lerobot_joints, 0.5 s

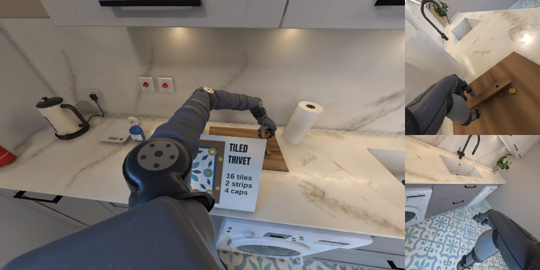R joints 13 63 27 121 68 -103 16, 425 -439 278, 0 0 -100, 100 0 0, 96, tips 15 -12 123, 21 106 124, 4 106 125, -13 107 122, -28 104 102. L joints 83 55 -106 55 129 -42 -49, 645 444 54, -1 0 -100, -86 51 1, 16, tips 15 -25 124, 15 -69 125, 6 -44 74, -10 -41 66, -21 -39 59. Torso joints 822. Base. Head 66 43. Camera 85 75 598, 30 67 -68, 91 -41 0
{"right_j1.pos": 13.2, "right_j2.pos": 62.5, "right_j3.pos": 26.8, "right_j4.pos": 120.9, "right_j5.pos": 68.4, "right_j6.pos": -102.8, "right_j7.pos": 16.4, "right_grip.pos": 100, "right_thumb_x.pos": 14.9, "right_thumb_y.pos": -12.0, "right_thumb_z.pos": 123.1, "right_index_x.pos": 21.1, "right_index_y.pos": 105.6, "right_index_z.pos": 124.2, "right_middle_x.pos": 3.9, "right_middle_y.pos": 106.3, "right_middle_z.pos": 125.3, "right_ring_x.pos": -12.6, "right_ring_y.pos": 106.7, "right_ring_z.pos": 121.6, "right_little_x.pos": -28.2, "right_little_y.pos": 104.4, "right_little_z.pos": 102.2, "left_j1.pos": 83.3, "left_j2.pos": 55.2, "left_j3.pos": -106.2, "left_j4.pos": 54.9, "left_j5.pos": 128.7, "left_j6.pos": -42.0, "left_j7.pos": -49.1, "left_grip.pos": 17, "left_thumb_x.pos": 15.1, "left_thumb_y.pos": -25.1, "left_thumb_z.pos": 123.8, "left_index_x.pos": 15.4, "left_index_y.pos": -69.0, "left_index_z.pos": 125.1, "left_middle_x.pos": 6.3, "left_middle_y.pos": -43.5, "left_middle_z.pos": 73.8, "left_ring_x.pos": -9.8, "left_ring_y.pos": -40.5, "left_ring_z.pos": 66.3, "left_little_x.pos": -21.0, "left_little_y.pos": -39.4, "left_little_z.pos": 59.5, "t1.pos": 822.3, "forward.pos": 0.0, "left.pos": 0.0, "turn_left.pos": 0.0, "pan.pos": 65.9, "tilt.pos": 43.1}

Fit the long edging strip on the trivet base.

{"right_j1.pos": 13.3, "right_j2.pos": 62.5, "right_j3.pos": 26.6, "right_j4.pos": 120.6, "right_j5.pos": 68.4, "right_j6.pos": -102.7, "right_j7.pos": 16.3, "right_grip.pos": 100, "right_thumb_x.pos": 14.9, "right_thumb_y.pos": -12.0, "right_thumb_z.pos": 123.1, "right_index_x.pos": 21.1, "right_index_y.pos": 105.6, "right_index_z.pos": 124.2, "right_middle_x.pos": 3.9, "right_middle_y.pos": 106.3, "right_middle_z.pos": 125.3, "right_ring_x.pos": -12.6, "right_ring_y.pos": 106.7, "right_ring_z.pos": 121.6, "right_little_x.pos": -28.2, "right_little_y.pos": 104.3, "right_little_z.pos": 102.2, "left_j1.pos": 82.5, "left_j2.pos": 53.2, "left_j3.pos": -105.8, "left_j4.pos": 52.9, "left_j5.pos": 128.5, "left_j6.pos": -41.1, "left_j7.pos": -48.8, "left_grip.pos": 17, "left_thumb_x.pos": 15.2, "left_thumb_y.pos": -24.9, "left_thumb_z.pos": 123.8, "left_index_x.pos": 15.3, "left_index_y.pos": -68.8, "left_index_z.pos": 125.1, "left_middle_x.pos": 6.3, "left_middle_y.pos": -43.7, "left_middle_z.pos": 74.1, "left_ring_x.pos": -9.8, "left_ring_y.pos": -40.6, "left_ring_z.pos": 65.5, "left_little_x.pos": -20.7, "left_little_y.pos": -39.5, "left_little_z.pos": 59.6, "t1.pos": 822.3, "forward.pos": 0.0, "left.pos": 0.0, "turn_left.pos": 0.0, "pan.pos": 65.9, "tilt.pos": 43.1}
